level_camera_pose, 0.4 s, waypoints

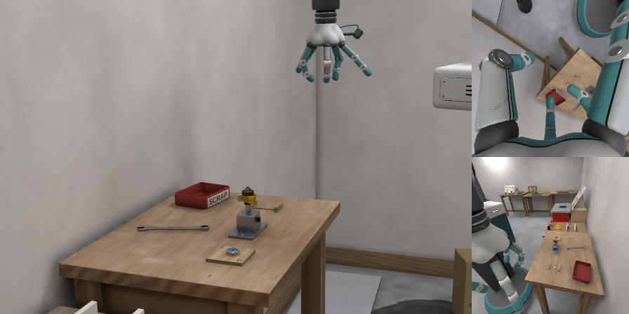R 245 183 1784, 0 100 0, -64 0 -77, 73, tips 0 -53 147, 113 -36 129, 24 33 143, -24 33 143, -113 -36 129. Base. Camera 498, -1 22 98, 100 2 0
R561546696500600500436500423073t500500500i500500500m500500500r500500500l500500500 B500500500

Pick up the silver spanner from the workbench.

R562546696500600500436500423042t500517490m491487490r509487490 B526538500
